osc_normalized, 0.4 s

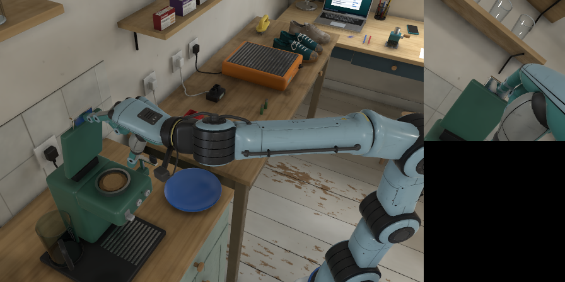R 474 610 403, 48 47 -74, 52 52 67, 82, tips 18 -13 147, 18 123 148, 7 52 88, -12 47 79, -26 46 71. Camera -158 582 930, 71 -23 -66, -29 -96 2

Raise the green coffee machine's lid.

[0.135, 0.123, 0.061, -0.064, 0.051, 0.002, -0.47, 0.000, 0.000, 0.000, 0.000, 0.007, -0.003, 0.000, 0.000, 0.000, 0.000, 0.000, 0.000, 0.000, 0.000, 0.000]
